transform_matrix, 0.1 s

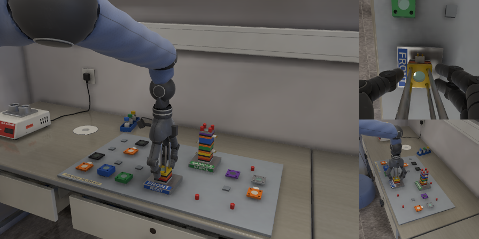R 625 -581 75, 1 0 -100, 92 40 1, 54, tips 0 -39 177, 15 38 178, -15 38 178. Base. Camera 77 -1228 552, 65 68 -34, 73 -68 2
matrix: -0.396 0.918 0.008 0.625 0.918 0.396 0.001 -0.581 -0.003 0.008 -1.000 0.075; gripper: 0.054; thumb: 0.000 -0.039 0.177; index: 0.015 0.038 0.178; middle: -0.015 0.038 0.178
base: 0.000 0.000 0.000

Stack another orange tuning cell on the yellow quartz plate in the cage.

matrix: -0.396 0.918 0.008 0.625 0.918 0.396 0.001 -0.579 -0.003 0.008 -1.000 0.078; gripper: 0.055
